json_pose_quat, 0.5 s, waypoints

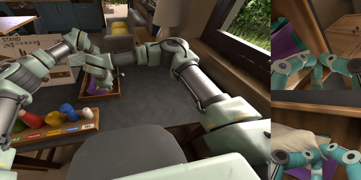R 539 78 54, 44 1 -90, -79 48 -38, 0, tips 0 0 138, 10 8 148, -7 6 146. L 761 125 97, 56 -16 -81, 83 10 55, 5, tips 0 15 147, 8 -3 146, -8 -3 146. Base. Head -10 48. Camera 105 -13 477, 65 -12 -75, -17 -98 0
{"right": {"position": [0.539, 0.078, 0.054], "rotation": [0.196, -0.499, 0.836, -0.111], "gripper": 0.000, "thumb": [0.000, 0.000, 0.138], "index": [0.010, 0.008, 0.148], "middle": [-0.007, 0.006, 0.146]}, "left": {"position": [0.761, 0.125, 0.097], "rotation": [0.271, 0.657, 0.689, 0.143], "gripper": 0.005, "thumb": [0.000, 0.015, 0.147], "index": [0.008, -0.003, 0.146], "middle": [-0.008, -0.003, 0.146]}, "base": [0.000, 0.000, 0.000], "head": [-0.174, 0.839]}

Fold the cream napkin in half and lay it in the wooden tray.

{"right": {"position": [0.538, 0.080, 0.052], "rotation": [0.193, -0.501, 0.835, -0.121], "thumb": [0.000, 0.005, 0.135], "index": [0.003, 0.002, 0.144], "middle": [-0.003, 0.002, 0.144]}, "left": {"position": [0.762, 0.138, 0.084], "gripper": 0.000, "thumb": [0.000, 0.014, 0.147], "index": [0.003, -0.003, 0.144], "middle": [-0.005, -0.003, 0.145]}, "head": [-0.176, 0.839]}
